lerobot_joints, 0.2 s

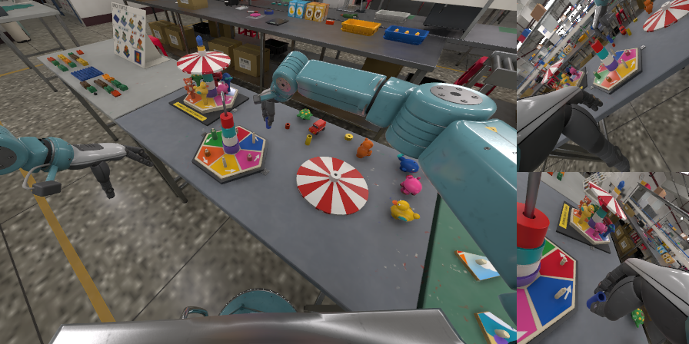R joints 98 13 -91 60 64 -57 42, 695 -55 110, 0 0 -100, 97 23 0, 12, tips 14 30 125, 21 57 126, 4 56 125. L joints 34 84 -26 124 79 -54 8, 452 331 110, 0 0 -100, -87 50 0, 96, tips 15 12 123, 21 -106 124, 4 -106 125. Torso joints 238. Base. Camera 172 -3 484, 61 -2 -79, -3 -100 0
{"right_j1.pos": 97.7, "right_j2.pos": 12.7, "right_j3.pos": -90.9, "right_j4.pos": 60.0, "right_j5.pos": 64.4, "right_j6.pos": -57.3, "right_j7.pos": 41.7, "right_grip.pos": 12, "right_thumb_x.pos": 14.3, "right_thumb_y.pos": 29.8, "right_thumb_z.pos": 124.5, "right_index_x.pos": 21.4, "right_index_y.pos": 57.3, "right_index_z.pos": 126.1, "right_middle_x.pos": 3.5, "right_middle_y.pos": 55.9, "right_middle_z.pos": 124.8, "left_j1.pos": 33.6, "left_j2.pos": 84.1, "left_j3.pos": -26.0, "left_j4.pos": 124.0, "left_j5.pos": 78.9, "left_j6.pos": -53.5, "left_j7.pos": 8.3, "left_grip.pos": 100, "left_thumb_x.pos": 15.2, "left_thumb_y.pos": 12.0, "left_thumb_z.pos": 123.1, "left_index_x.pos": 21.2, "left_index_y.pos": -105.7, "left_index_z.pos": 124.2, "left_middle_x.pos": 4.1, "left_middle_y.pos": -106.2, "left_middle_z.pos": 125.3, "t1.pos": 237.8, "forward.pos": 0.0, "left.pos": 0.0, "turn_left.pos": 0.0}

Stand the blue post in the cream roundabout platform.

{"right_j1.pos": 98.1, "right_j2.pos": 9.4, "right_j3.pos": -91.5, "right_j4.pos": 61.4, "right_j5.pos": 62.6, "right_j6.pos": -59.3, "right_j7.pos": 46.7, "right_grip.pos": 0, "right_thumb_x.pos": 16.5, "right_thumb_y.pos": 42.7, "right_thumb_z.pos": 121.6, "right_index_x.pos": 20.2, "right_index_y.pos": 49.0, "right_index_z.pos": 123.6, "right_middle_x.pos": 3.8, "right_middle_y.pos": 53.4, "right_middle_z.pos": 123.5, "left_j1.pos": 33.6, "left_j2.pos": 84.0, "left_j3.pos": -26.1, "left_j4.pos": 124.0, "left_j5.pos": 78.8, "left_j6.pos": -53.6, "left_j7.pos": 8.3, "left_grip.pos": 100, "left_thumb_x.pos": 15.2, "left_thumb_y.pos": 12.0, "left_thumb_z.pos": 123.1, "left_index_x.pos": 21.2, "left_index_y.pos": -105.7, "left_index_z.pos": 124.2, "left_middle_x.pos": 4.1, "left_middle_y.pos": -106.2, "left_middle_z.pos": 125.3, "t1.pos": 238.3, "forward.pos": 0.1, "left.pos": 0.2, "turn_left.pos": 0.0}
